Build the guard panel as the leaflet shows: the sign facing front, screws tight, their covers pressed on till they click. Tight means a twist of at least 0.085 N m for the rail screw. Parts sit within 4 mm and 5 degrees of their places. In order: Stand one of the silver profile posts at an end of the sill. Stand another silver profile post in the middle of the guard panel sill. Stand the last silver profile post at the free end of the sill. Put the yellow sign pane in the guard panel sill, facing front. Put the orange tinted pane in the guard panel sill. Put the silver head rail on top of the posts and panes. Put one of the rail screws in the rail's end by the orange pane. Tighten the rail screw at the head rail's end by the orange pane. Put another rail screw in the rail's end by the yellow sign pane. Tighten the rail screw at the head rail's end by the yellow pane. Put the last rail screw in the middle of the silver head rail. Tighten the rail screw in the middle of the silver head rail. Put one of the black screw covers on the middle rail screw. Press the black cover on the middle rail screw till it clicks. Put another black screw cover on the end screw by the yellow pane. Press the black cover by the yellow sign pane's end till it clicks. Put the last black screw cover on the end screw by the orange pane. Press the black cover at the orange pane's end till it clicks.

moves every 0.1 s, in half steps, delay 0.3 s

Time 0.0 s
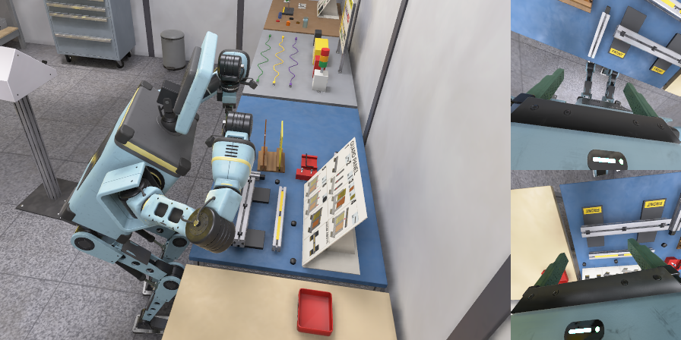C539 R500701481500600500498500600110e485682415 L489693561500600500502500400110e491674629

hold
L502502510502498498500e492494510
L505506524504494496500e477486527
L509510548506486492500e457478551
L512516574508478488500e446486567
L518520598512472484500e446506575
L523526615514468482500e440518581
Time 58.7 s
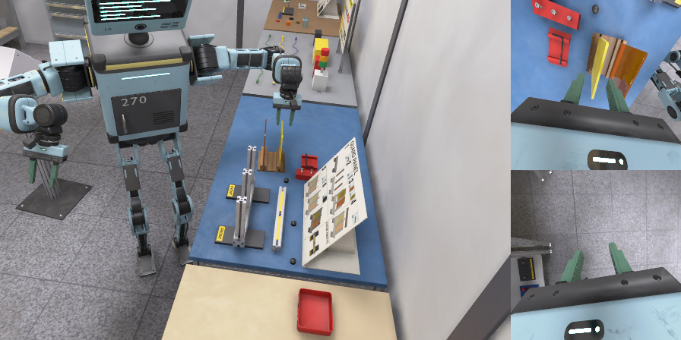C539 R348707478482588456402479498048e284666519 L545713591500600500400500506041e533672666

L500536500
L500522500
L500510500
L500504500
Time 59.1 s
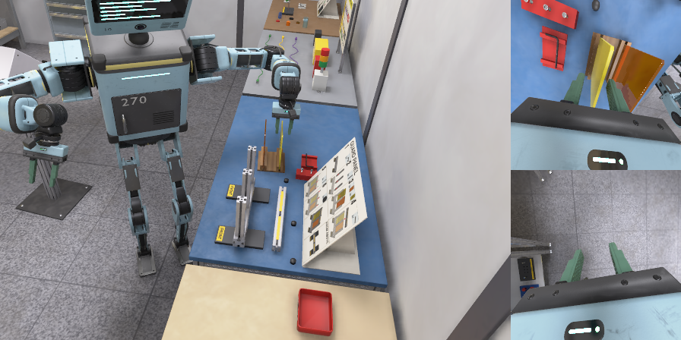C539 R348707478482588456402479498048e284666519 L545723591500600500400500505041e532672667

hold
L500500500500500500460
hold
hold
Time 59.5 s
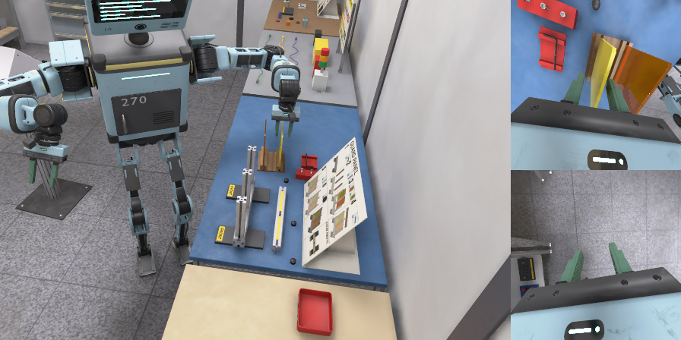C539 R348707478482588456402479498048e284666519 L545725591500600500400500505041e532672667

hold
hold
hold
hold
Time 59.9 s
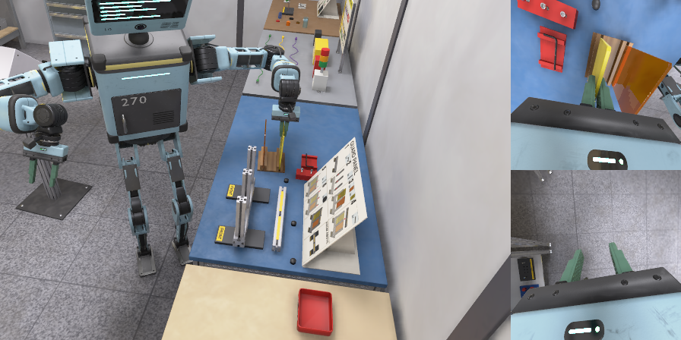C539 R348707478482588456402479498048e284666519 L545725591500600500400500505005e532672667

hold
L500494500
L500488500
L500478500
L500470500
L500462500
L498456499
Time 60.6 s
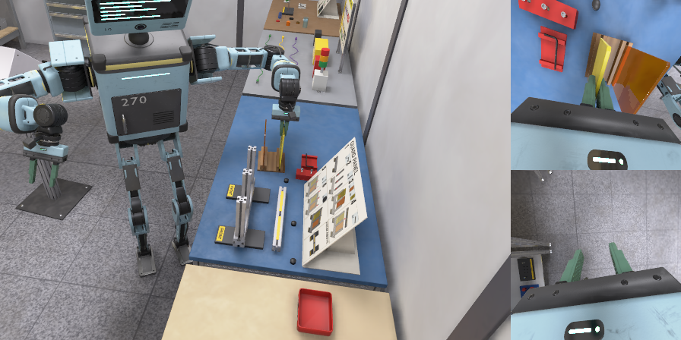C539 R349707478482588456402479498048e284666519 L545724591500600500400500505004e532672667

L496448494
L495440487
L490426478500502500500
L483414469
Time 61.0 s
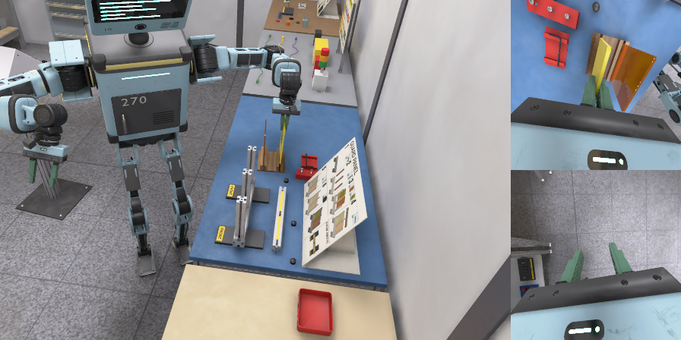C539 R349707478482588456402479498048e284666519 L545717591500600500400500505004e532672667

L478402458500502500500
L475394451
L472390447500502500500
L471394445500502500500e518434427
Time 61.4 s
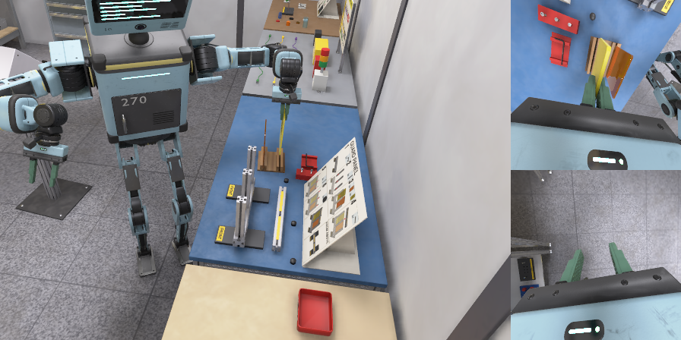C539 R349707478482588456402479498048e284666519 L543701587500600500400500506004e536667661

L466412436500502500500e510426426
L460432425500502500500
L454456413500502500500
L447476399500504500500
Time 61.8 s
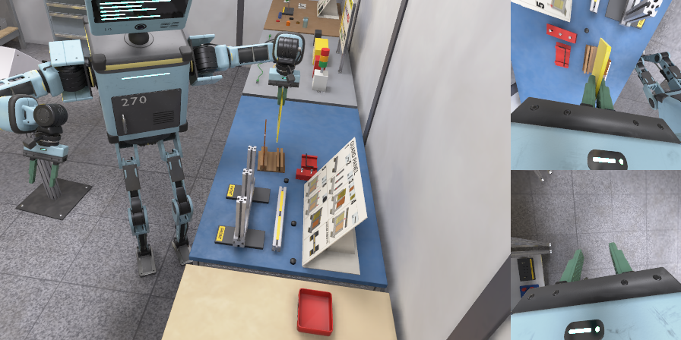C539 R348707478482588456402479498048e284666519 L537678575500600500400500507004e541654646

L443492393
L442498391498502499500e480450403
L443502393e473454404
L447504399498502499500
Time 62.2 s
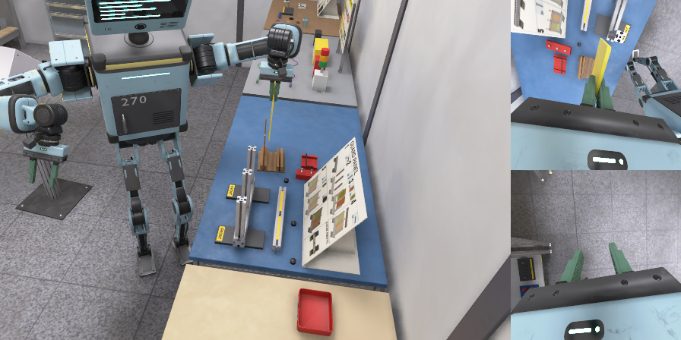C539 R348707478482588456402479498048e284666519 L527667557500600501400500509004e542639627

L459510418
L471514440
L484514467
L495510487
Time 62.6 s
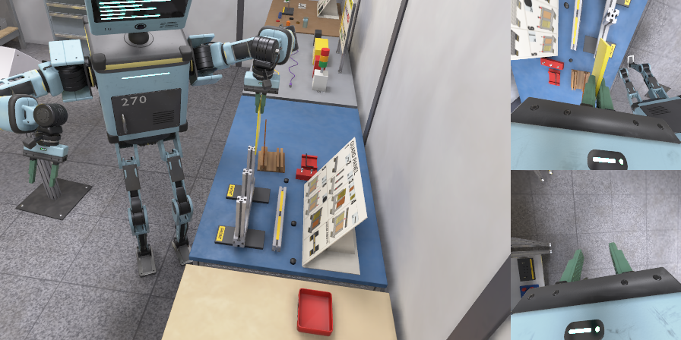C539 R348707478482588456402479498048e284666519 L514667534500600500401500511004e536629606

L500506496
L499504497
hold
hold
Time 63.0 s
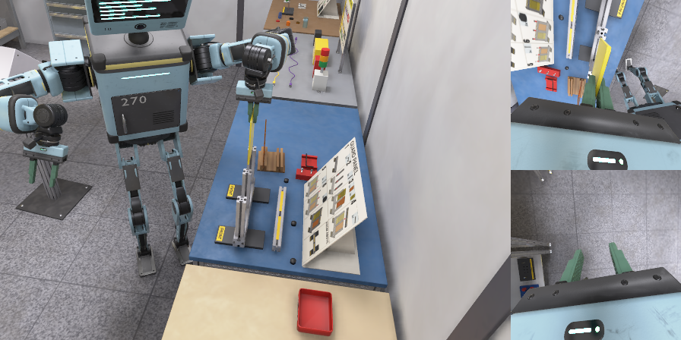C539 R349707478482588456402479498048e284666519 L510670525500600500401500511004e533629598

hold
hold
hold
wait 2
L500500500500502500500
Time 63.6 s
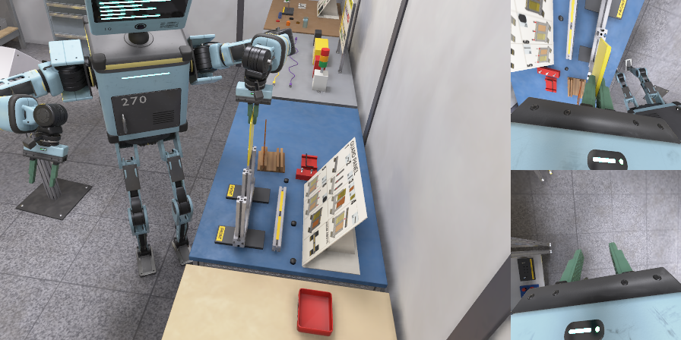C539 R348707478482588456402479498048e284666519 L510671525500600500401500511004e533629597

L499504502
L499506502500504500500
L499506502
L500506500500502500500
L500508500
L500510500
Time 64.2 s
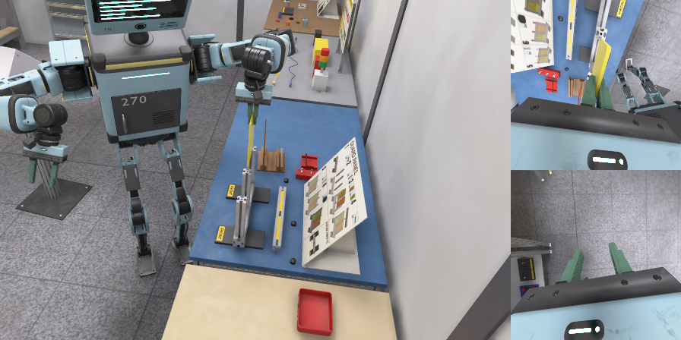C539 R348707478482588456402479498048e284666519 L510671525500600500401500513004e534630598

L500512500
L500512500
L500510500
L500510500
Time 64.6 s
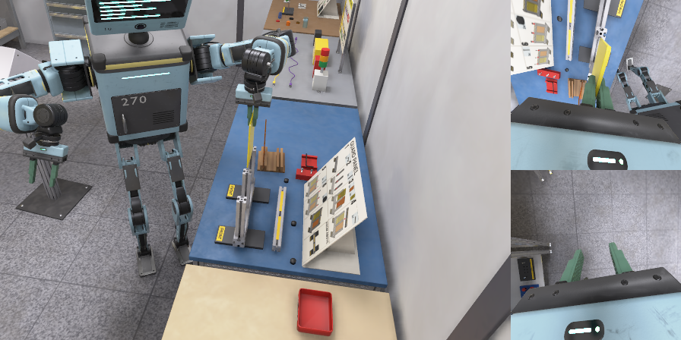C539 R348707478482588456402479498048e284666519 L510673525500600500401500514004e534631598

L500516500
L501500498500500500500
hold
hold
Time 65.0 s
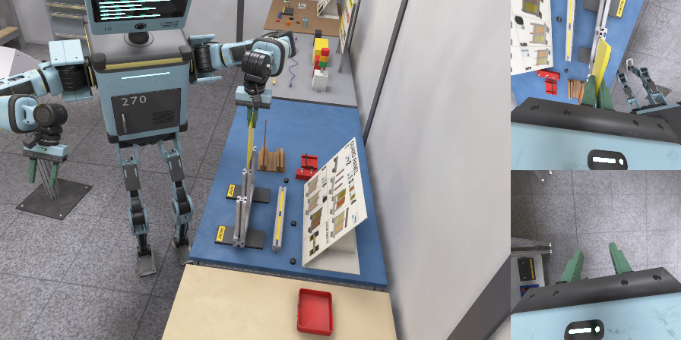C539 R348707478482588456402479498048e284666519 L510675525500600499401501514004e534631598

L499500502502500501500
L499500502
hold
hold
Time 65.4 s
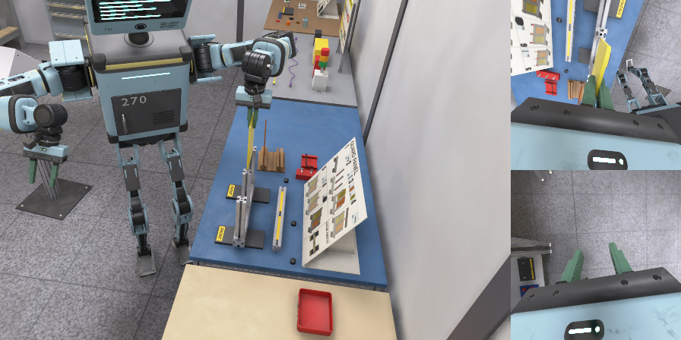C539 R349707478482588456402479498048e284666519 L510675525500600499401500514004e535632598

L500498500
hold
L500496500
L500494500
L500498500
